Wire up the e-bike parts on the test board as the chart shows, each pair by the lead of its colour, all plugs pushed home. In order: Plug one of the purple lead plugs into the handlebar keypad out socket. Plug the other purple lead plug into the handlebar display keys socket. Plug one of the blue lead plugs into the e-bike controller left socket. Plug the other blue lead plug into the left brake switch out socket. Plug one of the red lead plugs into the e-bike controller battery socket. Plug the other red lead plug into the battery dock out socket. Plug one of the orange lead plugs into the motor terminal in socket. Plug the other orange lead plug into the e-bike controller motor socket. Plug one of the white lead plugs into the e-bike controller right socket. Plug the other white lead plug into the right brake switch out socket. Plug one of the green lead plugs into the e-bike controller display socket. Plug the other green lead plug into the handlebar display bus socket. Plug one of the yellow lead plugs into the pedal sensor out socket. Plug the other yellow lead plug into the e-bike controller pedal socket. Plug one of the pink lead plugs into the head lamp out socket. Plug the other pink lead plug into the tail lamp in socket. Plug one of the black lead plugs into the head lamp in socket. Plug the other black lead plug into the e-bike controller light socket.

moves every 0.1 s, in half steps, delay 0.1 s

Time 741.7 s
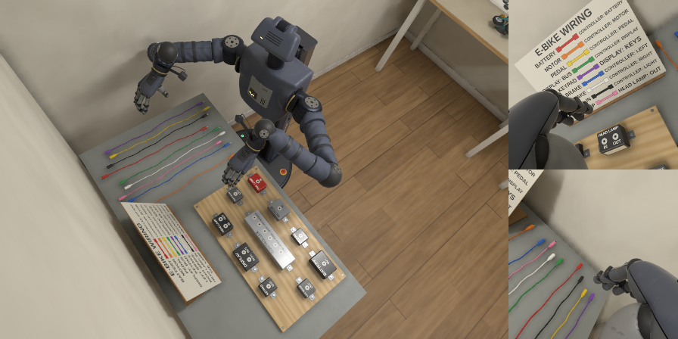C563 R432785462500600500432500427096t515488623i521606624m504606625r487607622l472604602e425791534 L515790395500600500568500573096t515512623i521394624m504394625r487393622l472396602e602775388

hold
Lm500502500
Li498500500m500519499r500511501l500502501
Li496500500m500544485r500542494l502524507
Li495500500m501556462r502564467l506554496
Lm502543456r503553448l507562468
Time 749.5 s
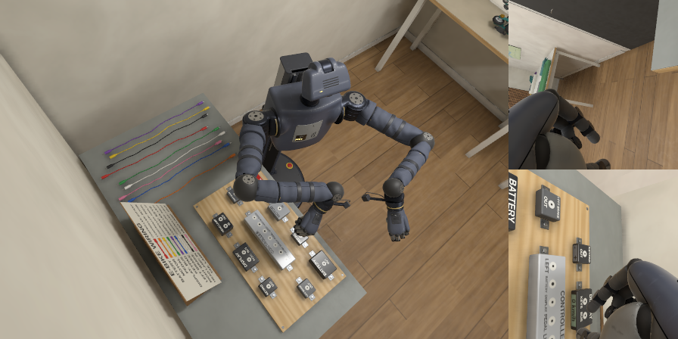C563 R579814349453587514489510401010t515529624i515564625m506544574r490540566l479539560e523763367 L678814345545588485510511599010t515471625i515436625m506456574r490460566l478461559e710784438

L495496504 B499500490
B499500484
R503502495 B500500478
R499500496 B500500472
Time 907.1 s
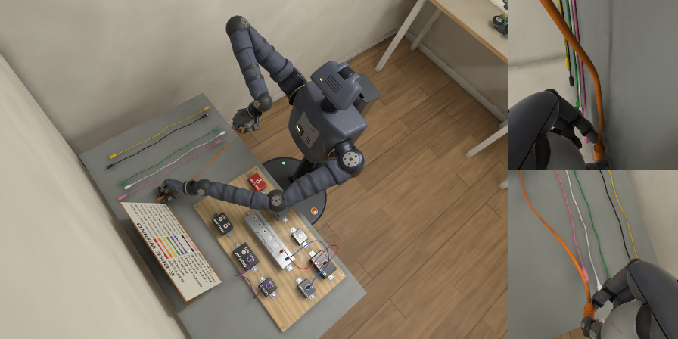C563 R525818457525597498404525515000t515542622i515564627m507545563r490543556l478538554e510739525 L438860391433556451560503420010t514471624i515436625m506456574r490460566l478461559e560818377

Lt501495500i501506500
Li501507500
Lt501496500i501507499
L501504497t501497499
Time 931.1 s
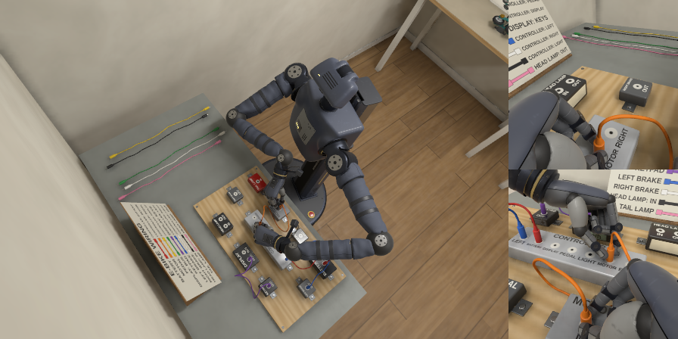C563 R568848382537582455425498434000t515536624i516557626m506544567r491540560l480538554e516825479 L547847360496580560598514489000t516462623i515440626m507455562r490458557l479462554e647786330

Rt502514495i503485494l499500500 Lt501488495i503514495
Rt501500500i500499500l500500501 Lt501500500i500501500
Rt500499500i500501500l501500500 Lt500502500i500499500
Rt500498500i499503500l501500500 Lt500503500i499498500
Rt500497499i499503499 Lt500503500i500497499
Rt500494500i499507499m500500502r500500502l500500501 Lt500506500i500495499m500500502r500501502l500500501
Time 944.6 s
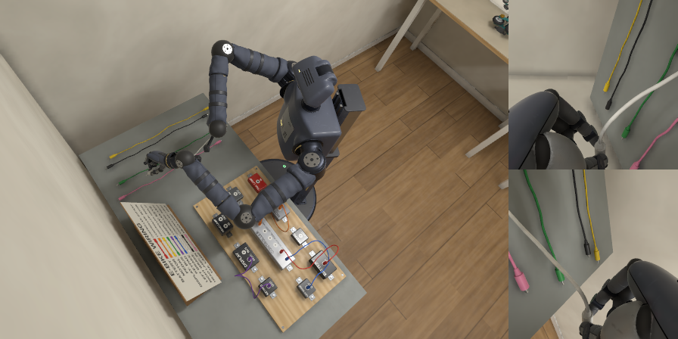C563 R502830469553578535426522563000t514537624i516559625m507544567r490540560l479538555e498755510 L433824406451580465556498417000t515464624i517443626m506455562r490457556l480462554e527805354

R528444470479490518500 L593446494515502474500
R531448466478488516500 L595450494514502472500
R532450464475488515500 L597454493514502472500
R534452461475488513500 L598456490515504474500e531476466
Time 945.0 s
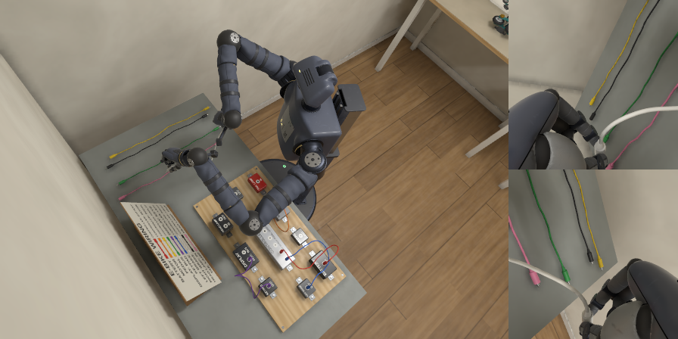C563 R508819462540588525418522553000t514537624i516559625m507544567r490540560l479538555e503745513 L454812406465590474554497416000t515464624i517443626m506455562r490457556l480462554e532800346

R535454461472488509500 L599458488515504474500
R535458461468488506500 L599462486514502472500
R535462459465488503500 L598466484516502472500
R534466457465488501500 L600468484516504473500
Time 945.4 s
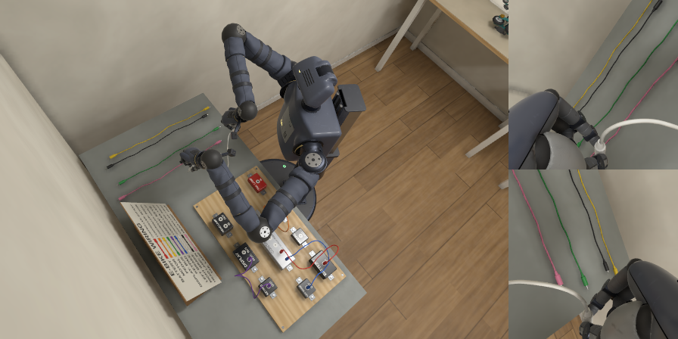C563 R515809453531595508412525540000t514537624i516559625m507544567r490540560l479538555e507739516 L475804403482597484551495414000t515464624i517443626m506455562r490457556l480462554e539796339

R535468454465490501500 L601472481515504474500
R535470453465490503500 L602474478514502472500
R533474449466490505500 L601478475514502472500
R533480447466492505500e506490498 L601482473515504474500e569492466
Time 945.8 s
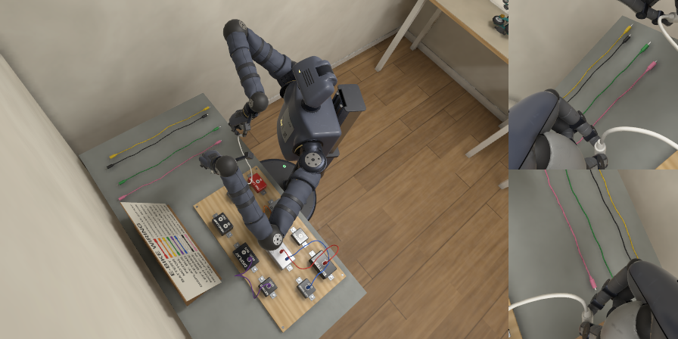C563 R521803444529595489409531527000t514537624i516559625m507544567r490540560l479538555e508737519 L495799400498600493548495412000t514464624i517443626m506455562r490457556l480462554e550795332

R530484446466492507500 L600484471515504474500e576488468
R530488444466492507500 L602484470516502472500
R525492441469492508500 L601486466516502472500
R520498439470492510500 L600488465515504474500
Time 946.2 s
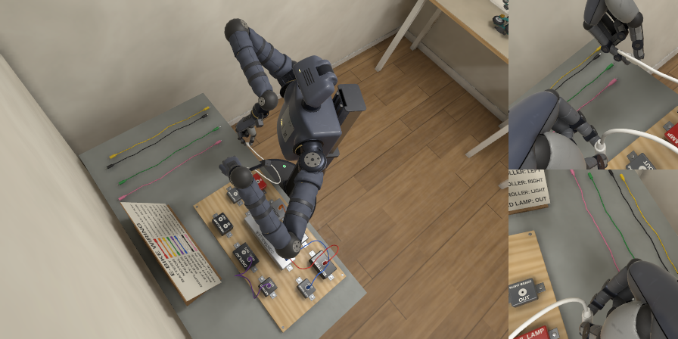C563 R528798431526591468406531513000t514537624i516559625m507544567r490540560l479538555e509735517 L517795394516599503545495411000t514464624i517443626m506455562r490457556l480462554e566793325

R513506439470492512500 L599484461515504474500
R508516441472492511500 L598482459515504474500
R497528446472492511500 L595480456515502474500
R486540452472494511500 L594480454515502474500e624452511
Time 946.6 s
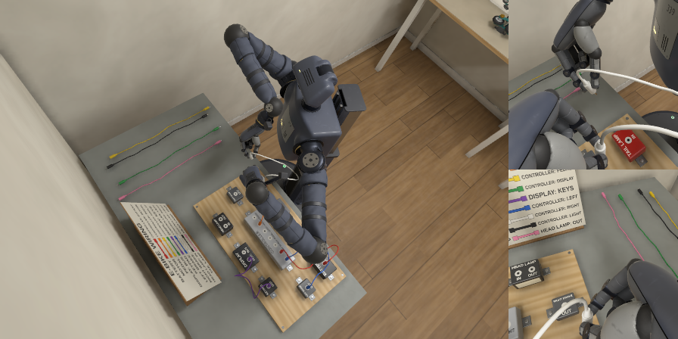C563 R531799416521583448403524499000t514537624i516559625m507544567r490540560l479538555e508736509 L542792386536592513542496409000t514464624i517443626m506455562r490457556l480462554e590788321

R480550460476494510500 L593486450512502479500e621450527
R478556465482494508500e469556470 L582496447509502484500e613454536
R477562470490498508500e460580467 L537524454506502487500
R476564472498500507500e459596465 L487556462
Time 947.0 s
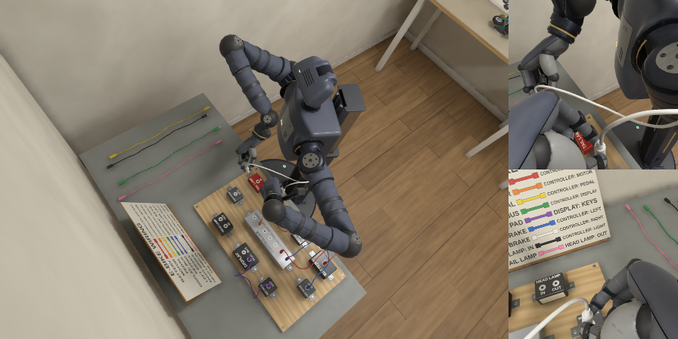C563 R528807407518575437402517492000t514537624i516558625m507544567r490540560l479538555e504745503 L559789377548585519540498409000t514464624i517443626m506455562r490457556l480462554e616777326

R475564475503500508500e465598470 L449578473
R478558480507500508500e474588473 L434584486
R485552486509500509500e485572473 L439588495500500500500
R491546491510502511500e491560473 L449594498
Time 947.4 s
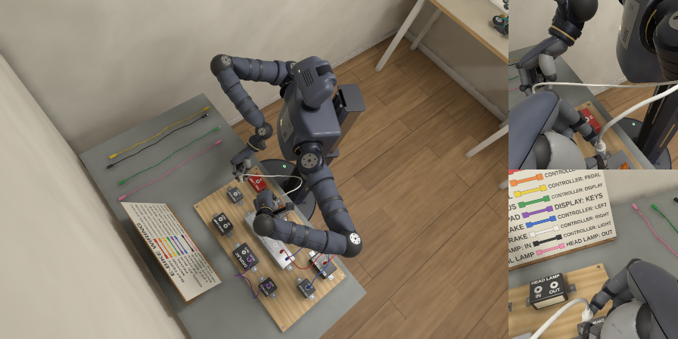C563 R523822400515576437401511490000t514537624i516558625m507544567r490540560l479538555e496764496 L554804370553582521539498408000t514464624i517443626m506455562r490457556l480462554e612778325

R493546492508502512500e496558474 L455598498
R491546491508500510500e499558477 L458598499
R491546492506500506500e497560486 L464588499
R492542496e499564492 L472574499
